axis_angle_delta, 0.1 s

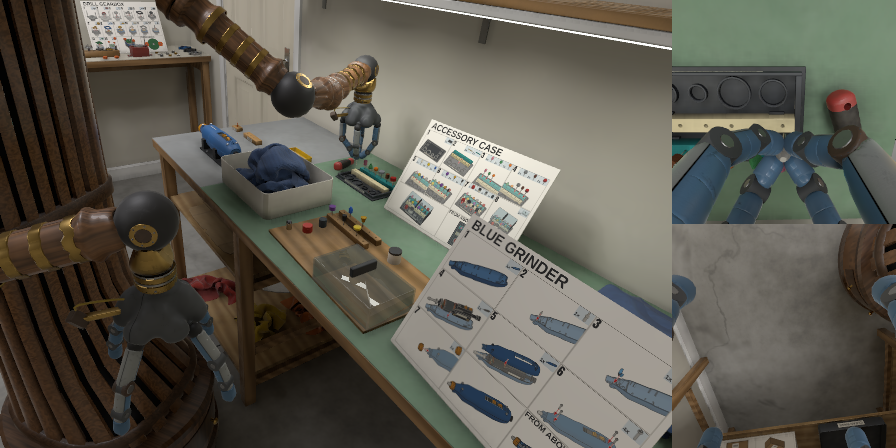R 503 -302 57, 0 0 -100, 0 100 0, 195, tips 0 -110 179, 109 0 179, 0 109 179, -109 0 179. L 504 718 85, 0 0 -100, -99 -15 0, 9, tips 0 13 178, 14 0 178, 0 -15 178, -14 0 178. Base. Camera 904 -734 663, -26 83 -50, 94 34 7

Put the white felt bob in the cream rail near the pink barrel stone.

right position: 0.0 0.0 0.0
left position: 0.0 0.0 -0.6; rotation: 0.94 -0.35 -0.03 0.4; gripper: 0.0; thumb: 0.0 -0.7 -0.3; index: -1.0 0.0 -0.6; middle: 0.0 1.0 -0.6; ring: 1.0 0.0 -0.6
base: 0.0 0.0 0.0
